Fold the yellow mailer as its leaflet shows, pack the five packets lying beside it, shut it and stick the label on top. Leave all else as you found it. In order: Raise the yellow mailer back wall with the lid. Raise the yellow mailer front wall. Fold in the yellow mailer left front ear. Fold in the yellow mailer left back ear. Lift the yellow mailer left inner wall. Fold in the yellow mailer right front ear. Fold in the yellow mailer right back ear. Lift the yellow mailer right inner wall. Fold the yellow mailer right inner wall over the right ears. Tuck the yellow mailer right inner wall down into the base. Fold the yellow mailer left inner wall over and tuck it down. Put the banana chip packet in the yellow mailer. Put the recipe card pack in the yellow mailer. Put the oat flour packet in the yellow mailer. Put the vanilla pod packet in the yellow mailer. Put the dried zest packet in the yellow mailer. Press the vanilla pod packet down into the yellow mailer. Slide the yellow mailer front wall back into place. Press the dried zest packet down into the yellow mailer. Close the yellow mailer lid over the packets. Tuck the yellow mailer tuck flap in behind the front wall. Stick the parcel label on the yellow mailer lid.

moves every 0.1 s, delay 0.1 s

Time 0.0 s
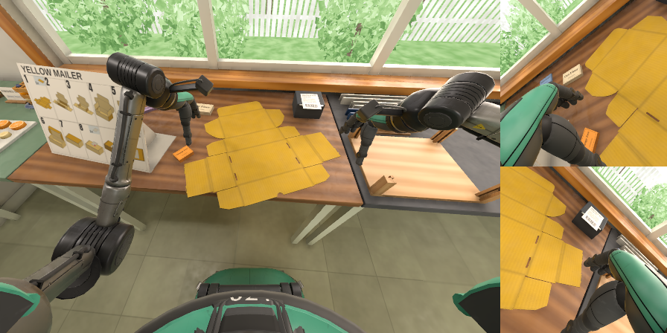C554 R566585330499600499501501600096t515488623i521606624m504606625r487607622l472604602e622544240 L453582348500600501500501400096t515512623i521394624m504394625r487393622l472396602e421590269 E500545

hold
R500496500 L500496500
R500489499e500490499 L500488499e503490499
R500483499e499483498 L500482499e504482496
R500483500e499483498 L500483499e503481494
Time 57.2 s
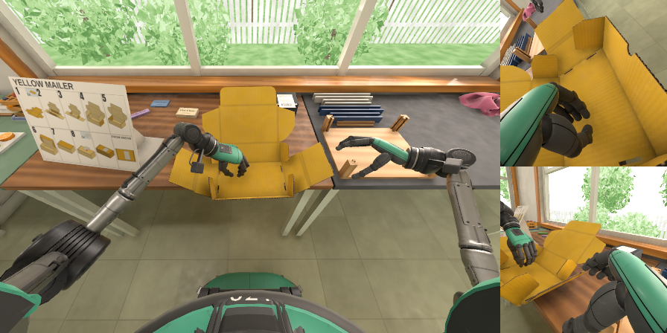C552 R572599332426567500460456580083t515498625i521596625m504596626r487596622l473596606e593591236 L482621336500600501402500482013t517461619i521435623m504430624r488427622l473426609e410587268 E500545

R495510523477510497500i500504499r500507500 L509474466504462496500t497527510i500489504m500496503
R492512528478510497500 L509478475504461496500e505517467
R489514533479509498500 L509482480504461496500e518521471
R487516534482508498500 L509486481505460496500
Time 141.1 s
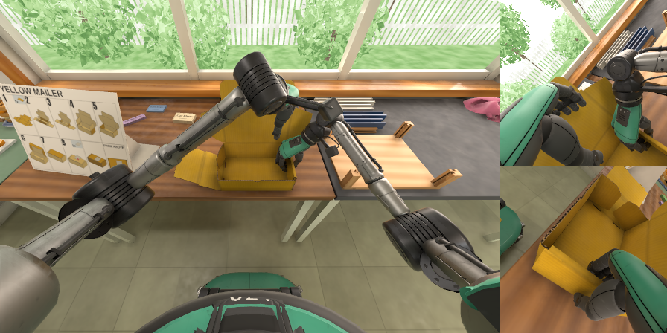C552 R532623345510599500401510500005t516539623i521558625m504558624r488559621l472557609e578585271 L518566343509596527460528413073t515498624i521409625m504409625r487409622l472408608e432573290 E500545

L495459542504475498500e520458521
L495465541504476498500e525466514
L497487536503483498500e519483506
L498512527503491499500e508499500
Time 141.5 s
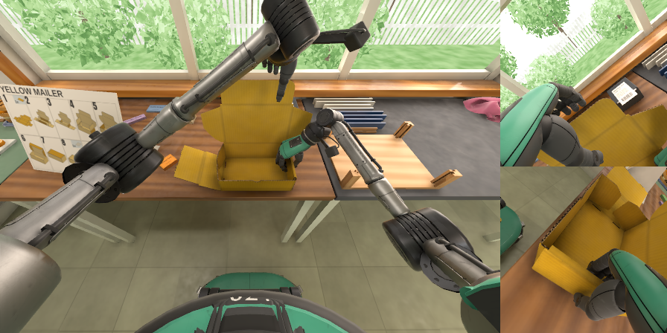C552 R532624345510599500401510500005t516539623i521558625m504558624r488559621l472557609e578585271 L516551361502595533493533406073t515498624i521409625m504409625r487409622l472408608e441556299 E500545

R500502500 L499528514502496500500e499511497
L500531503
L500521499
hold
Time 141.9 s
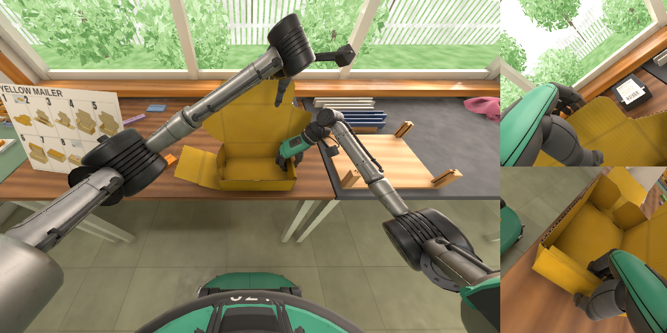C552 R532623345510599500401510500005t516539623i521558625m504558624r488558621l472557609e578585271 L516561366500594534499534406073t515498624i521409625m504409625r487409622l472408608e443558298 E500545

L500501500
hold
Rt501513496 L500501499
Rt501510497i500495498m501496499 L500500494
Rt500507498i500496499 L500500489
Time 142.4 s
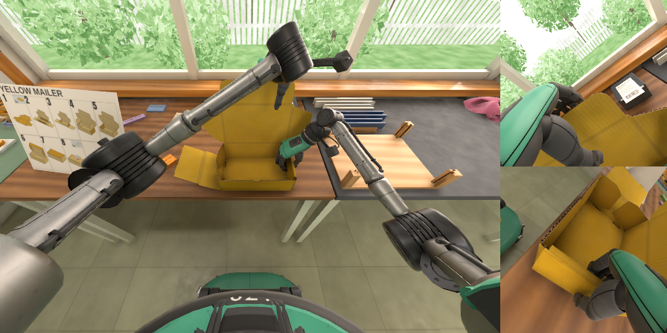C552 R532623345510599500401510500005t516538623i521558625m504558624r488558621l472557609e578585271 L516562365500594534499534406073t515498624i521409625m504409625r487409622l472408608e442559298 E500545

R501501500t500506498i500497499m500497499 L500500487
Rt500505499i499498500r499500500 L500499487
Rt500504499m500498499 L500499487
R501501501i500498499 L500500487
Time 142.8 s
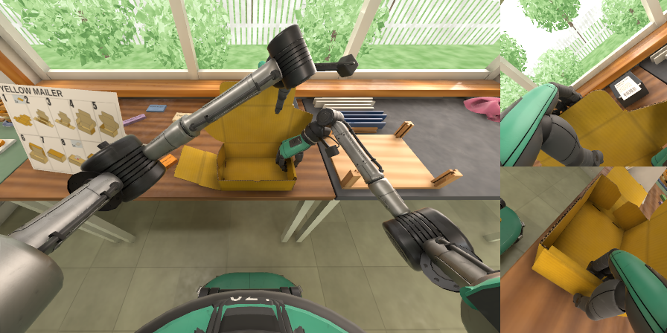C552 R532623345510599500401510500006t516538624i521559625m504558625r487558621l472557609e578585271 L516561360501594534499534406073t515498624i521409625m504409625r487409622l472407608e441561297 E500545

R501500501t500504499 L500500487
Rt500503499i500499499 L500500487
L500500492
R500500500
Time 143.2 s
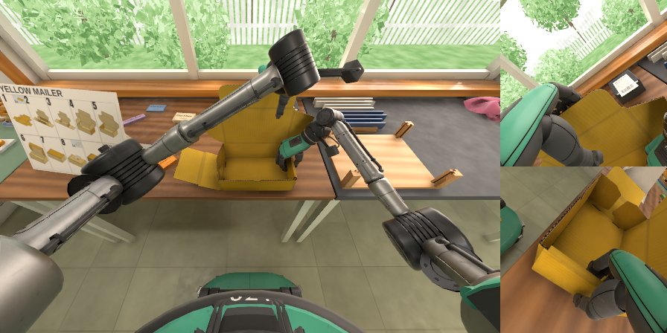C552 R532623345510599500401510500006t516537624i521559625m504559625r487559621l472557609e578585271 L515561354501594534499534406073t515498624i521409625m504409625r487409622l472407608e440562296 E500545

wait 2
Rt500502500i500499500m500499500
Rt500501500i500501500m500500501
Rt500499500m500501500r500501500l500501500
Rt500498500i500502500m500502500r500502500l500502500 Ll501500500
Rt500497500i500503500m500503499r500503500l500503500
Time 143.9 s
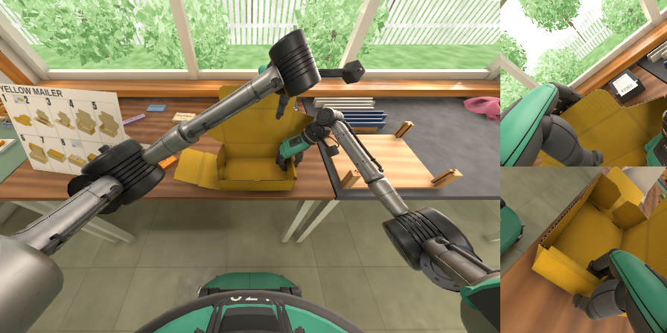C552 R532623345510599500401510500009t515536624i521560625m504560625r487559622l472557609e578585271 L515561354500594534499534406073t515498624i521409625m504409625r487409622l472407608e441562296 E500545

Rt500497500i500503500m500503500r500503500l500504500
Rt500497500i500503500m500503500r500503500
Rm500502500 Ll499500500
hold
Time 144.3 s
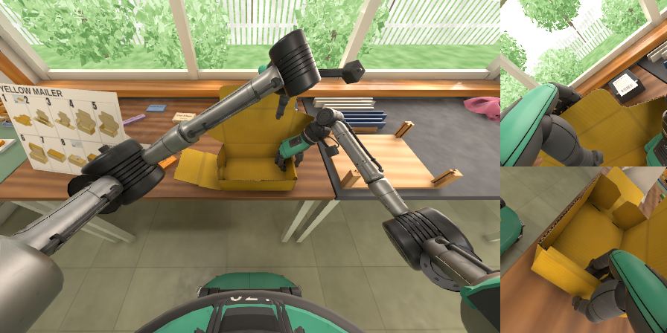C552 R532623345510599500401510500016t515533624i521564625m504564625r487563622l473561609e578585271 L515561354500594534499534406073t515498624i521409625m504409625r487409622l473407608e441562296 E500545

hold
Ll499500500
hold
Ri500499500
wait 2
Rm500499500
Ll499499499
hold
Ll498498499
Rt500504500i500502500m500501500r501495500l500496500
Ll498497499
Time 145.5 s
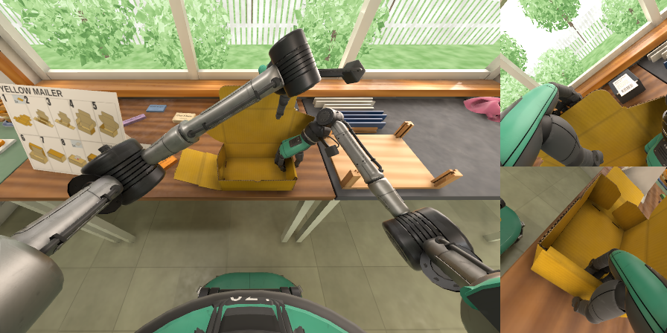C552 R532623345510599500401510500017t515532624i521564625m504564625r487564622l473562609e578585271 L515561354500594534498534406073t515498624i521409625m504409625r487409622l473409608e441562296 E500545

Rr501499500l500496500
Rt500499500i500502500r500500499 Ll499497499
Rt500507498i500497500m500498500r500500499l500505500
Rt501515495i500492499m500496499r500498499
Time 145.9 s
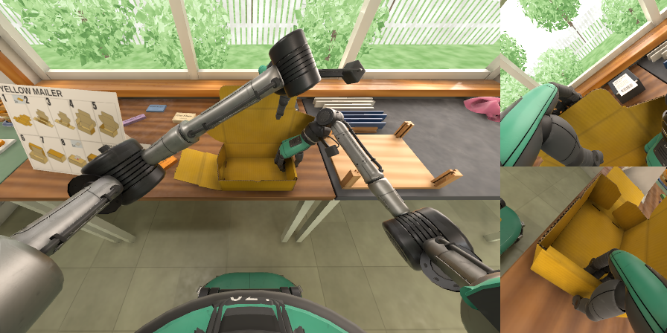C552 R532623345510599500401510500016t515535624i521567625m504565625r488562622l472558609e578585271 L515561354500594534498534406073t515498624i521409625m504409625r487409622l472407608e441562296 E500545

Rt502521491i500489497m500494498 Ll500501500
Rl500501500 Ll501501500
Rt502515494i499491497m500495498r500497499
Rt501514495 Ll501501501
Ri499492498 Ll501502501
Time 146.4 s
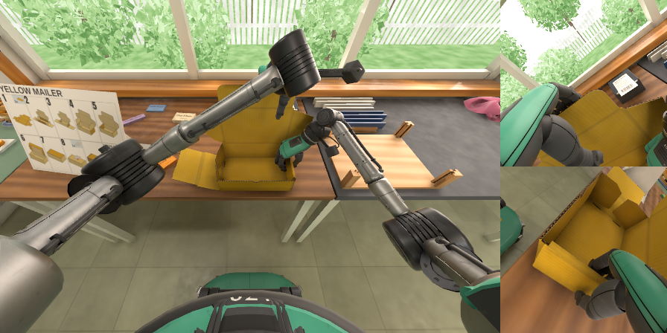C552 R532623345510599500401510500005t516542622i521562624m504562624r487562621l473563609e578585271 L515561354500594534499534406073t515498624i521409625m504409625r487409622l472407607e440562296 E500545

hold
Rt502515494
Ri500491497 Ll500501500
hold
hold
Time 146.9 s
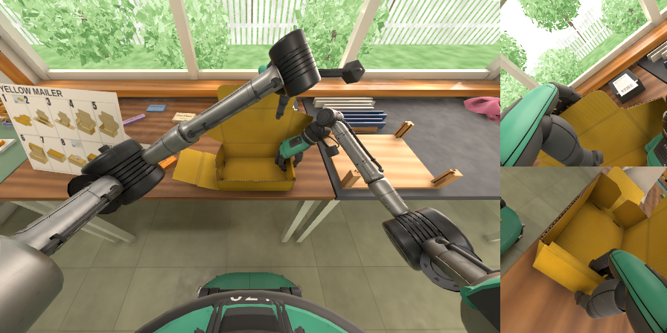C552 R532623345510599500401510500005t515542622i521562624m504562624r487561621l473563609e578585271 L515561354500594534499534406073t515498624i521409625m504409625r487409622l473408608e440562296 E500545

Ll500502501
Ll500501501
Ll500502501
R500499499 Ll500501500
hold
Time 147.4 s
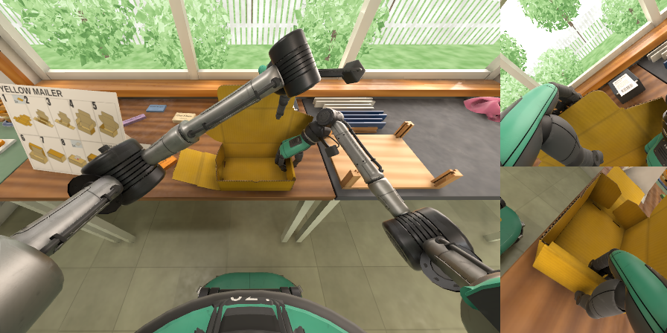C552 R532623345510599500401510500005t516542622i521562624m504562624r487561621l473563609e578585271 L515561354500594534499534406073t515498624i521409625m504409625r487409622l472408608e440562296 E500545

Ll500499500
hold
L500499501l499497499
L500493509l499497499
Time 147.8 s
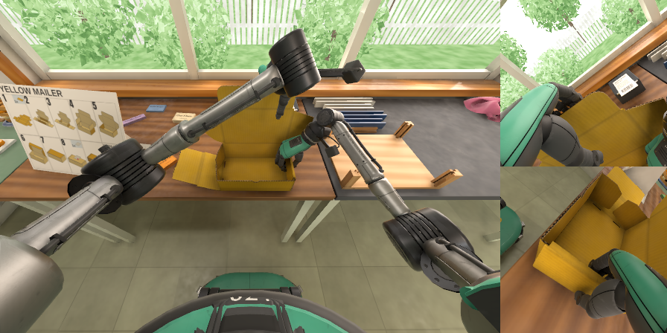C552 R532623345510599500401510500005t516542622i521562624m504562624r487561621l473563609e578585271 L515561354500594534499534406073t515498624i521409625m504409625r487409622l473409609e440562296 E500545

L501485515500501500500
L502476504499504500500
L504474487498507500500l501500500e497481506
L507491469497511501500e484482506
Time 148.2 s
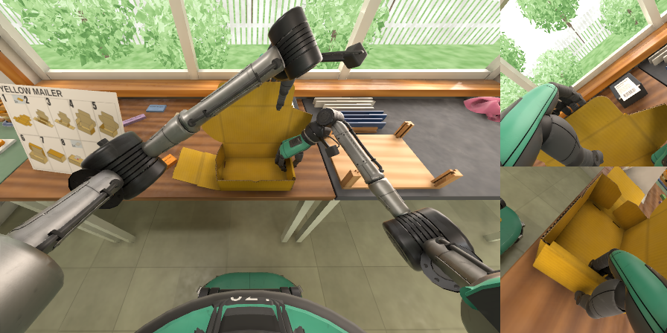C552 R532623345510599500401510500005t516542622i521562624m504562624r487561621l473563609e578585271 L516555357501594533496533406073t515498624i521409625m504409625r487409622l472406608e442559298 E500545

L509512458496514501500l500501500e475487503
L508534461495514501500e474500498
L507545468495514502500e479514493
L506552471495515502500l500501500e483528488
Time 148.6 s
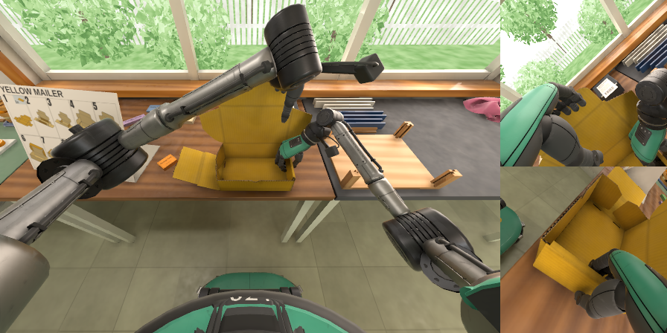C552 R532623345510599500401510500005t516542622i521562624m504562624r487561621l473563609e578585272 L520559342505596529478529407073t515497624i521409625m504409625r487409622l472408608e433554299 E500545

L506551471495516501500l501502501e485532485
L506549469494517501500e484527484
Rt501514494m500495499r501497499 L506548467494518502500e484521485
L506546467494518502500l500499500e485517486
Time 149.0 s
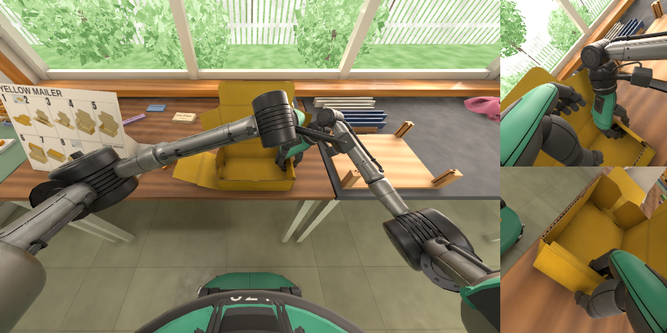C552 R532623345510599500401510500005t516542622i521562624m504562624r487561621l473563609e578585271 L522581329508598520455521413073t515497624i521409625m504409625r487409622l473409608e426566293 E500545

L507543471494517502500l499498499e488514487
L508536488496511501500e495510491
L508528505498505500500e501508496
L505517507e502505498
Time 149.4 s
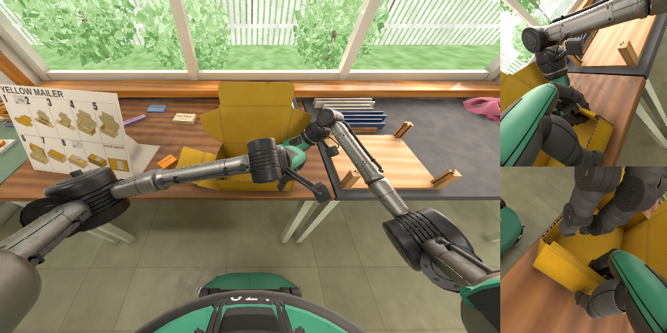C552 R532624345510599500401510500005t516542622i521562624m504562625r488561621l473563609e578585272 L525600318509599511436514424073t515497624i521409625m504409625r487409622l473410609e422572289 E500545

hold
hold
hold
hold
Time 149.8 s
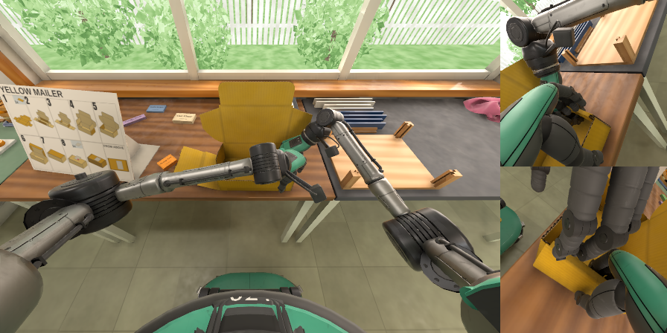C552 R532624345510599500401510500005t516542622i521562624m504562625r488561621l473563609e578585271 L527604320509599510435513425073t515497624i521409625m504409625r487409622l473411609e422573288 E500545

hold
L499503500
L498506499500501500500
Rm501494498r500497499 L498508499
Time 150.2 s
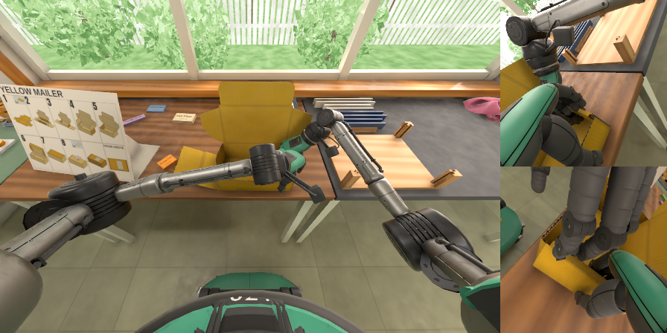C552 R532624345510599500401510500005t516542622i521562624m504562625r488561621l473563609e578585271 L526605320509599510435514425073t515497624i521409625m504409625r487409622l473411609e422573288 E500545

L499507499
L500507500
L500507500
hold
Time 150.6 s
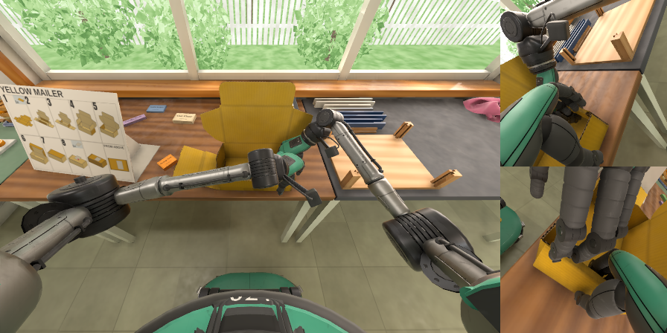C552 R532624345510599500401510500005t516542623i521562624m504561625r488561621l473563609e578585271 L526607320510599511434514426073t515497624i521409625m504410624r487409622l473411609e421574287 E500545

L499506499
hold
Lm501500502
Rt500512496i500493498m500495498
Rt500507497i500495498m500496498r500498499
Rt499505498i500497499m500497498r500499500
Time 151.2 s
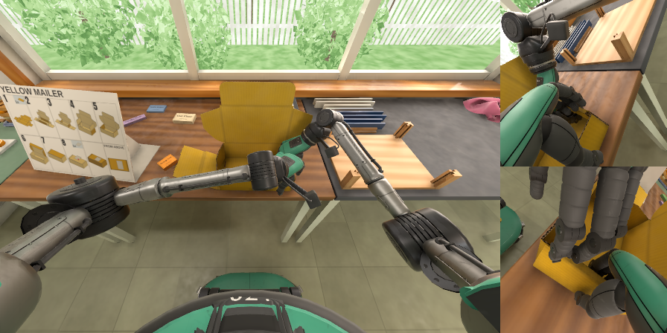C552 R532624345510599500401510500005t515541623i521561624m504561625r488561621l473563609e578585271 L526607320510599512435516426073t515497624i521409625m504409624r487409622l473411609e421575286 E500545

Rt499503499i500498500m500498499 Lm500500502
Rt500502500i500499500m500499500
R500499501t500501500i500499500
Lm501500502
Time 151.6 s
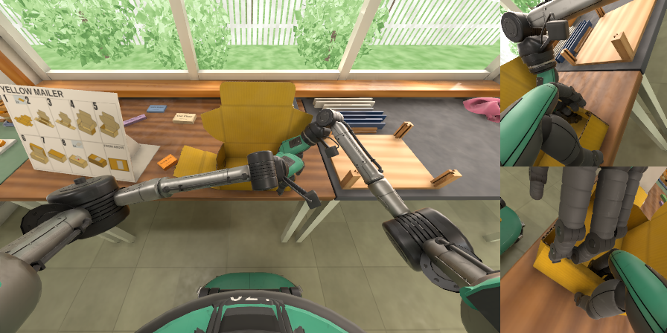C552 R532624345510599500401510500007t515540623i521562625m504561625r488560621l473563609e578585272 L526607320510599512435516426073t515497624i521409625m504409625r487409622l473411609e421575287 E500545

hold
Rr500501500
hold
Ri500499500l500501500
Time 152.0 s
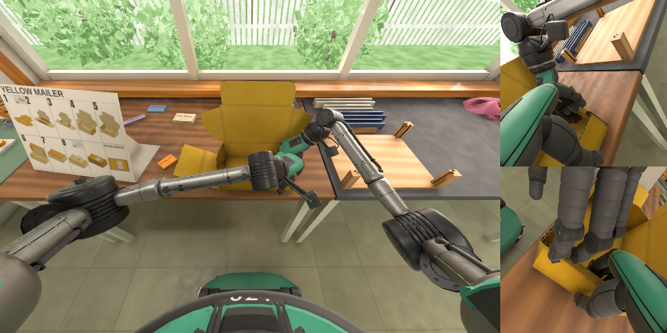C552 R532624345510599500401510500007t515539624i521562625m504561625r488560621l473563609e578585272 L526607320510599512435516426073t515497624i521409625m504409626r487409622l473411609e421575287 E500545

R501500501t500501500
Ri500499500 Lm501500501
hold
R501500501
Rl500501500
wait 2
L499508500
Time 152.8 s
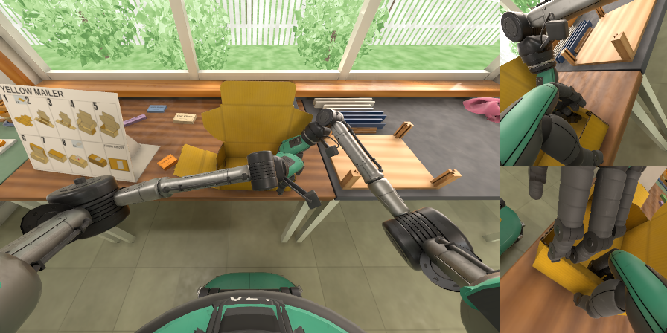C552 R532623346510599500401510500008t515539624i521562625m504561625r488561621l473564609e578585272 L526607320510599512435516426074t515497624i521409625m504409626r487409622l473411609e421575287 E500545

L499509500
L499511500m500501501
L499512500
L499513500
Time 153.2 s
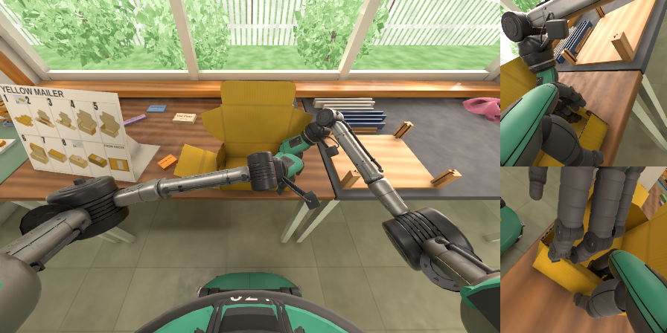C552 R532623346510599500401510500008t515539624i521562625m504561625r488561621l473565609e578585272 L526608320511599513435517426074t515497624i521409625m504409625r487409622l473411609e421575286 E500545

L499513500
hold
hold
hold
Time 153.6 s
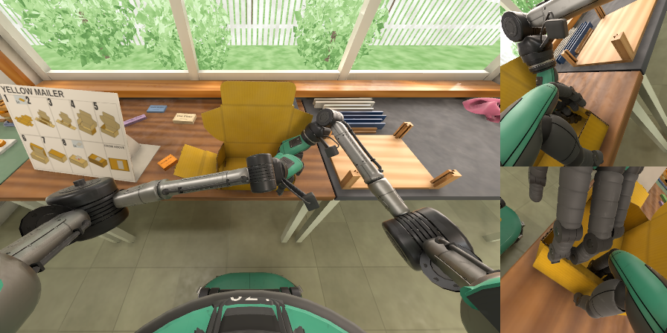C552 R533623346511599500401511500008t515539624i521562625m504561625r488561621l473565609e578585272 L527608320511598514435518426074t515497624i521409625m504409624r487409622l473411609e421576286 E500545

Rt501507498i500497499m500497499
Rt502515494i499493497m500495498r500499500
Rt503520491i499489496m500494497r500498500
Lm501502503
Rt502518492m500493497r500498499
Rr500497499
hold
Rr500498500
hold
Lm501501503
hold
L498513500
Rr501497499 L498514500
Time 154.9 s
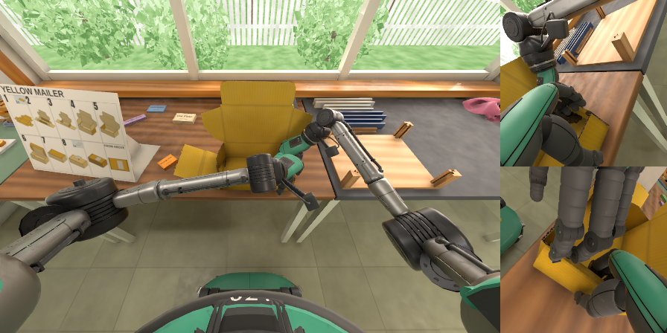C552 R533624346510599500401510500004t515541623i521561624m504561625r487560622l473565609e578585272 L527608320512598514435518426073t515497624i521409625m504409625r487409622l473411609e421576286 E500545

L498515500m500501503
hold
L498515500
hold
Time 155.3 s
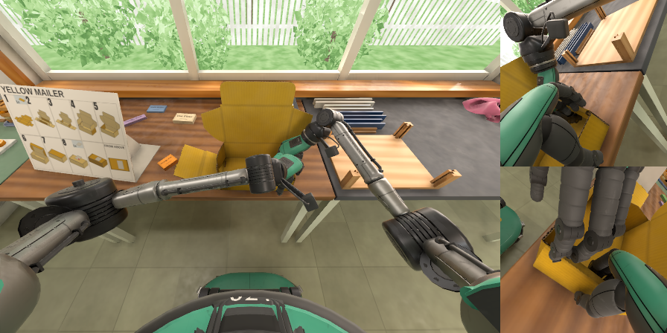C552 R533624346510599500401510500004t515541623i521561625m504561625r488560622l473565609e578585272 L526608320512598514435519427073t515497624i521409625m504409625r487409622l473411609e420576286 E500545

L498515501495500503500
hold
Rt501514495i500493498m501495498r500498499
Rt500505498i500498499m500498499r500499500
Rt500499500i500501500m500501500r500501500
Rt500499500i500501500r500502500l500502500
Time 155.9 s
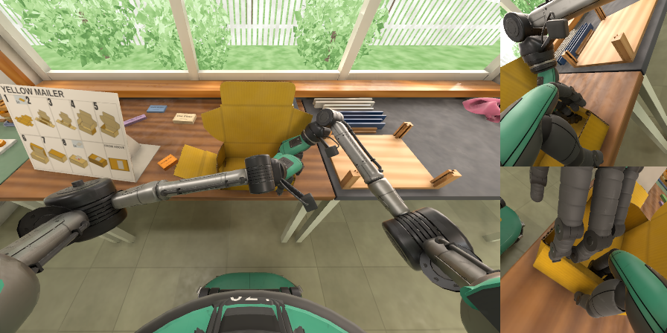C552 R533624346510599500401510500005t515541623i521561625m504561625r488560621l473565609e578585272 L526608320512598515434519427073t515497624i521409625m504409625r487409622l473411609e420576286 E500545

Rt500499500i500502500m500502500r500502500l500503500
Rt500498500i500502500m500503500r500503500l500503500
Rt500497500i500503500m500503500r500503500l500503500
Ri500501500m500501500l500501500
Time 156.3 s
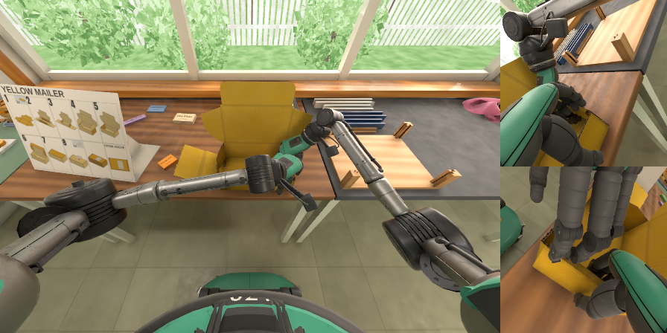C552 R532623346510599500401510500011t515538624i521564625m504564625r488563622l473568609e579585272 L526608320512598515434519427074t515497624i521409625m504409625r487409622l473411609e420576286 E500545

Rt500494500l500499500
Rt500494500
Rt500494500
Rt500496501i500500501
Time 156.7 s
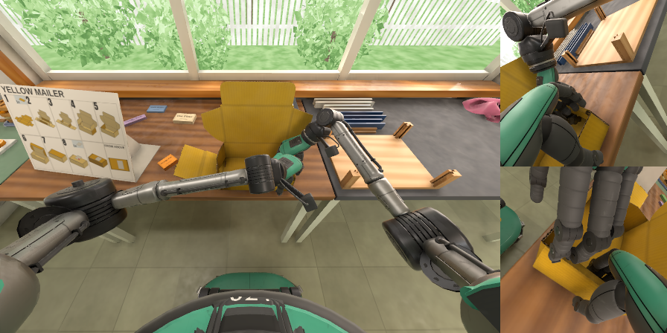C552 R533623346510599500401510500017t515533624i521565625m504565625r488565622l473567609e579585272 L526608320512598515434519427074t515497624i521409625m504409625r487409622l473411609e420576286 E500545

hold
hold
Lm500502502
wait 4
R500502502 Lm500503503
hold
hold
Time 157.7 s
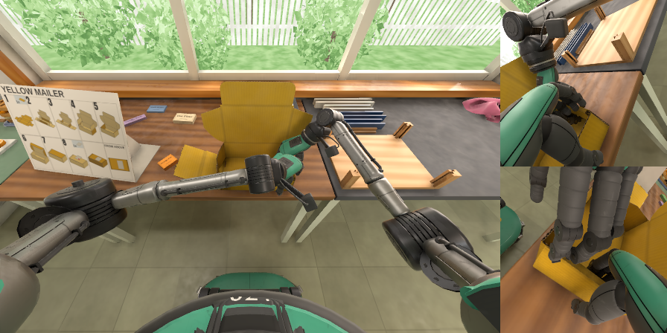C552 R533623346510599500401510500021t515529625i521565626m504564625r488565622l473567609e578585272 L526608320512598514434519427074t515497624i521409625m504408625r487409622l473411609e420576286 E500545

R501501502
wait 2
L499511501496500502500m500503502
L499506501498500501500
L500502501498500501500
L500498501499500501500
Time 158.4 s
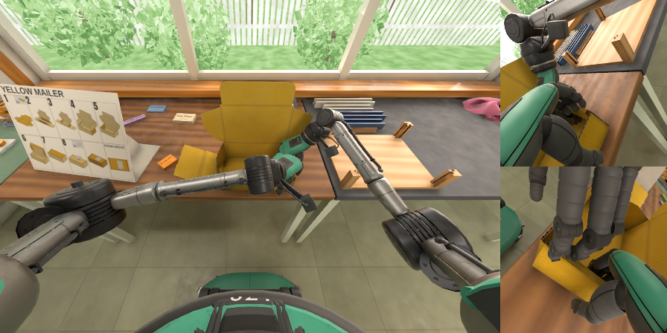C552 R532624346510599500401510500021t515529625i521565626m504564625r488565622l473567609e578585272 L526608320513598515434520427073t515497624i521409625m504409626r487409622l473411609e419576285 E500545

L500494500
L500491500m500501500
L500493500m500499498
Lm500498498
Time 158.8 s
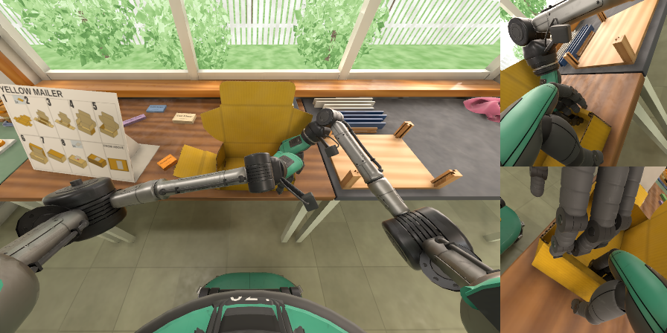C552 R532624346510599500401510500021t515529625i521565626m504564625r488565622l473567609e578585272 L526606320512598515434519427072t515497624i521409625m504411627r487409622l473411609e420575286 E500545

hold
hold
Rt500497500i500503500m500503501r500504500l500503500 L483490504499499498500t500494500i500506500m500506500r500505500l500504500
R499500499 L465481509498498496500t500488500i500511500m500512500r500511500l500510500e465487494
